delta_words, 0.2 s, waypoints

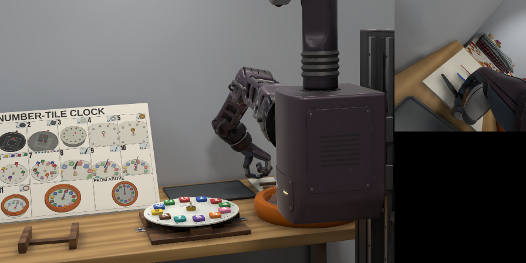R 159 473 1863, 0 100 0, 98 0 22, 5, tips 14 26 90, 15 50 91, 6 37 58, -8 34 53, -18 33 48. Base. Camera 1276, -1 17 99, 100 4 0

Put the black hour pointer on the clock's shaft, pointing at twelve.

R right 13 up 33 near 34 ccw 11 tipright 1 close 4t500502500i500497499m500500500r500501498l500500499 B500500500
